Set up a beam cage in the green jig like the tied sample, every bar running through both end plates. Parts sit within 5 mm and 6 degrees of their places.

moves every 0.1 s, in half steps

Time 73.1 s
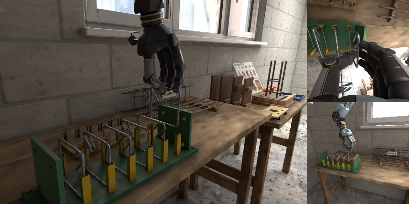C514 R511526405522595522566469569001t500487676i530511678m500511678r470512678e562373428

hold
hold
hold
R498504498502502498500
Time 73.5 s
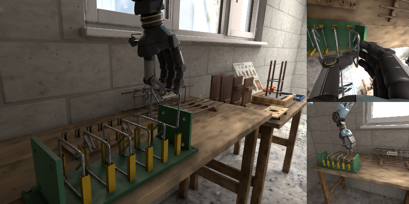C514 R512527405521595522566469568001t500487676i530511678m500511678r470512678e561373428

R498514498505502495500t500510496i500495498m500493497r500493497
R498524498505502495500
R500532498
R500540500
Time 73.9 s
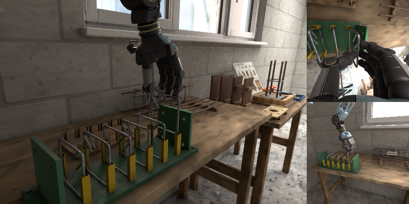C514 R511532404524594524566466567001t500487676i530511678m500511678r470511678e557378429

R500548500e492546510
R500554498e492554510
R500554500e491556508
R500546500
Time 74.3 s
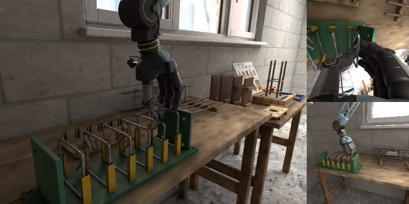C514 R511544404525594524566466567001t500487676i530511678m500511678r470511678e555388431

R500536500500500500500t500508497i500496499m500495498r500495498
R500518500t500503499i500499499m500498499r500498499
Rt500499500i500501500m500501500r500501500
hold
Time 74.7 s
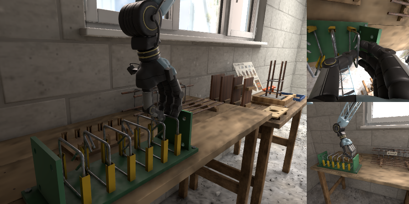C514 R511547404525594524566466567004t500486677i530512679m500512678r470512678e553393432

R500498500t500499500i500501500m500501500r500501500
Ri500501500m500501500r500501500
Rt500497500i500503500m500503500r500503500
Rt500493499i500506500m500506500r500506500
Rt500494499
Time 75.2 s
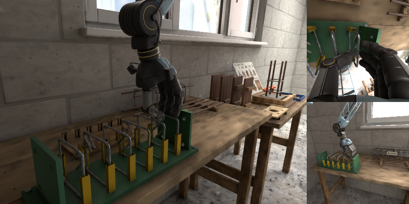C514 R511547404524594524566466567012t500481676i530516679m500516678r470516678e553392432

Rr500503500
Rt500499500r500501500
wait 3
R500486500
R500470500t500499500i500501500m500501500r500502500
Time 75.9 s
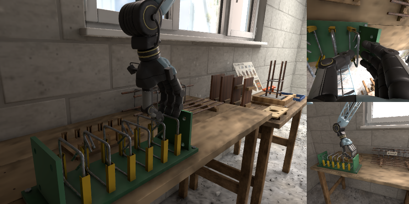C514 R511547404524594524566466567017t500479676i530519679m500519678r470518678e554392432

R504448507500504500500t500498500i500502500m500502500e522452495
R510436518498510502500r500502500e541440493
R523448542495520505500e568444494
R535470566491532508500e589460495
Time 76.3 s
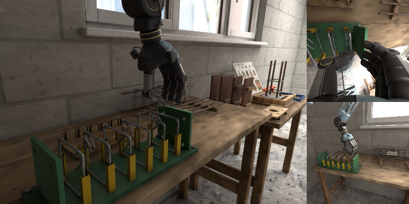C514 R513535408524595521571468562020t500477676i530520679m500520678r470520678e561381430

R547490588492542512500e607480496
R555498603493548514500e619490493
R557504604493552516500e616502490
R555508607494552518500e610512487
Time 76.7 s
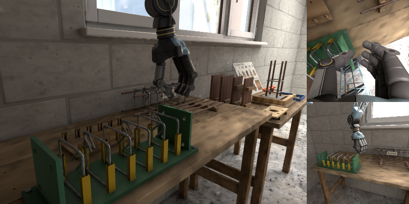C514 R523534428520598508590478537020t500477676i530521679m500521678r470520678e584378429

R555516605496552517500e603522486
R557524602498552519500e595534486
R556530601500552518500e585542486
R554534599502550518500e579548485
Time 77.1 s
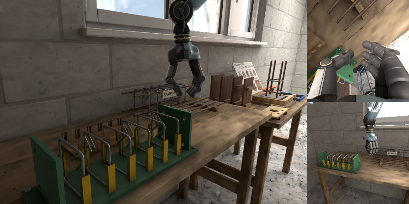C514 R534539449509600499600491501020t500477676i530521679m500521678r470520678e603385426

R551540597504550518500e567558488
R551544595506550517500e559560488
R551546595508550517500
R551546595508550517500
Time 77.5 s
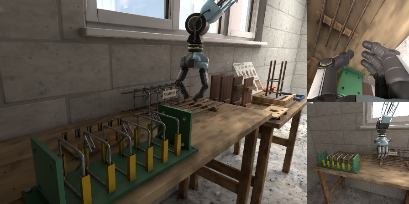C514 R544548469497600500594503466020t500477676i530521679m500521678r470520678e616397424

R551544595509550514500
R550546592511550514500
R544550583510542510500
R539552567510532508500
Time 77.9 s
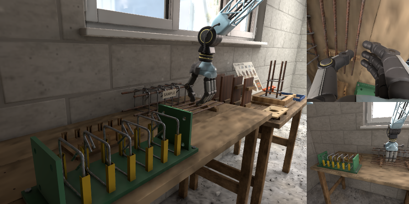C514 R555557488489599508576514436020t500477676i530521679m500521678r470520678e622410422

R528546545507518505500
R517534523
R504518507
hold
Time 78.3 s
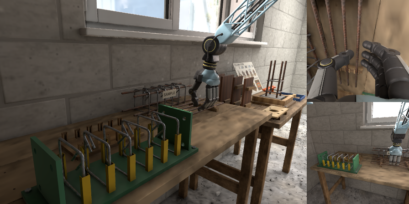C514 R559564495487599511570517431020t500477676i530521679m500521678r470520678e622417421

hold
hold
R503506503
R506514511
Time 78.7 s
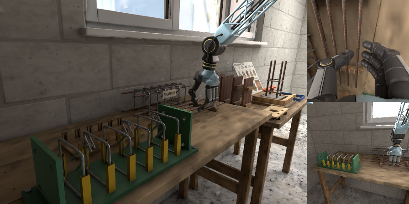C514 R559565495487598512570517431020t500477676i530521679m500521678r470520678e621417422

R510526516
R512532518t500502500i500497500m500497500r500498500
R511528514t500505500i500494500m500494500r500495500
R508522509i500494500r500495500
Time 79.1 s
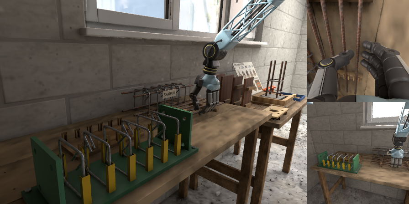C514 R561570498487599511571517431019t500478676i530520679m500520679r470520678e620424421

R503510505t500505500i500493500m500494500r500495500
Rt500505500i500493500m500494500r500495500
Rt500501500i500493500m500494500r500495500
Rt500499500i500498499m500498499r500494500
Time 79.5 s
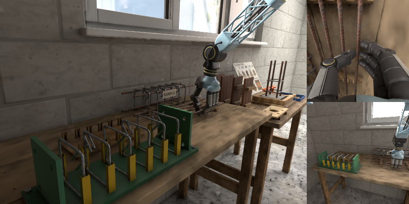C514 R562572499487599512570517431007t500482676i530512680m500513679r470513678e620426421

Rt500502499i500497498m500498499r500499499
Rt500513495i500493497m500494497r500496498
Rt500523490i500488495m500489496r500492496
Rt500529486i500484494m500485494r500487495
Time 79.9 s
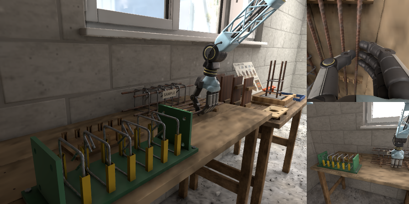C514 R562572499487598512570517431006t500483676i530511679m500511678r470512678e620426421

Rt500527486i500484493r500487494
hold
Rt500526487
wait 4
R500484500
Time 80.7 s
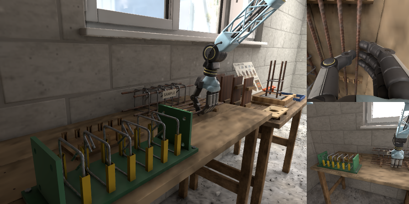C514 R562572499487599512570517431004t500484676i530511679m500511678r470512678e620426421

R500470498
R504454491
R511448477498500498500
R522460459497500495500e530454489
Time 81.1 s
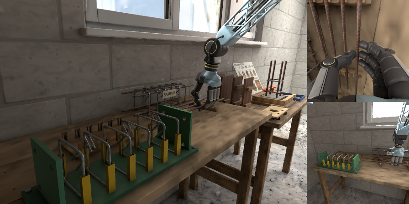C514 R563565497488599512570517431004t500484676i530511679m500511678r470512678e623418421

R530480438494500493500e530458487
R538496418492500493500e532460485
R546496408490500492500
R549498402490500492500
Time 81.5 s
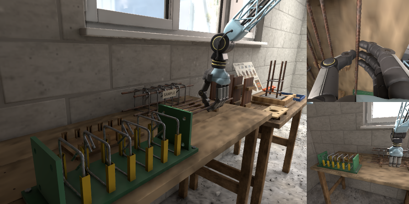C514 R570562482493599508571510430004t500484676i530511679m500511678r470512678e629409418

R546500400490500490500
R535508405490500492500
R518518410491500494500
R496530423493500495500
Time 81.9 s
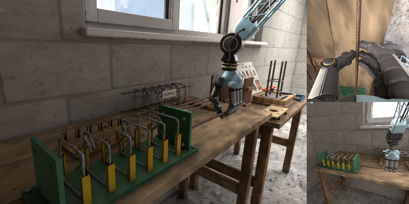C514 R577563464498600502571503430004t500484676i530511679m500511678r470512678e633403416

R478538437e486522509
R470534457
R480524476
R490508490
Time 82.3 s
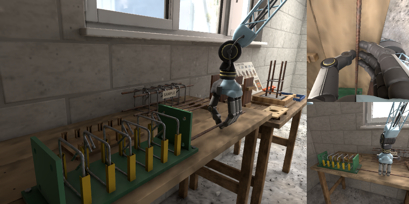C514 R573571453500600500571500430004t500484676i530511679m500511678r470512678e630406418

hold
hold
hold
R493498495
